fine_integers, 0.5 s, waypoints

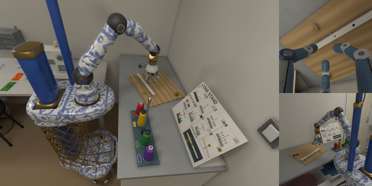R 501 186 984, 3 4 -100, 68 73 5, 37, tips 0 -27 147, 23 13 147, -23 13 146. Base. Camera 274 -671 1603, 13 74 -66, 99 -10 9
50067,18563,98399,11361,29104,815,3733,0,-2669,14673,2310,1312,14657,-2310,1345,14650,0,0,0

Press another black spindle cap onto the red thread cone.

56631,36429,94165,12463,28117,2359,3744,0,-2623,14627,2323,1313,14652,-2262,1273,14675,0,3,0
